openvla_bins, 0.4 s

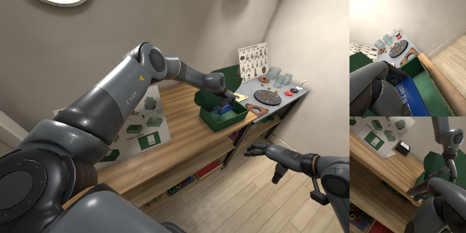R 321 182 491, -9 63 78, -51 -70 51, 96, tips 17 -13 122, 29 106 123, 6 107 125, -18 108 121. L 279 -48 739, 3 69 72, -85 39 -35, 96, tips 17 12 122, 29 -105 124, 6 -102 124, -17 -101 121. Base. Head 29 45. Camera 1402, 0 -71 -70

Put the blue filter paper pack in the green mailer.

128 128 128 128 128 128 255 128 128 128 128 128 128 128 128 128 128 128 128 129 164 160 128 122 122 222 128 128 128 128 128 128 128 128 128 128 128 128 128 128 128 128 128
